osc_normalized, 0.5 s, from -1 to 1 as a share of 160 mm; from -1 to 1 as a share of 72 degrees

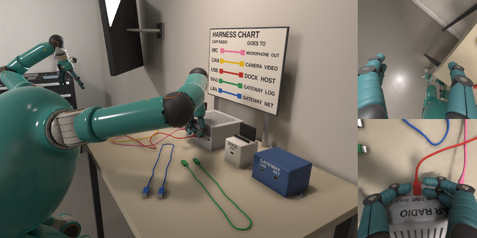R 517 -333 45, 0 5 -100, 22 97 5, 20, tips 0 -19 130, 12 19 131, -12 18 130. L 340 419 165, 24 9 -97, 33 -94 0, 126, tips 0 75 145, 12 -74 147, -12 -74 147. Base. Camera -184 -991 432, 65 69 -31, 73 -68 0

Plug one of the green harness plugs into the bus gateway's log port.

[-0.224, -0.167, 0.158, 0.002, 0.001, 0.035, 0.25, 0.000, -0.071, 0.003, 0.000, 0.068, 0.000, 0.000, 0.070, 0.000, 0.000, 0.000, 0.000, 0.000, 0.000, 0.000, -1.00, 0.000, 0.000, 0.000, 0.000, 0.000, 0.000, 0.000, 0.000, 0.000, 0.000, 0.000, 0.000]
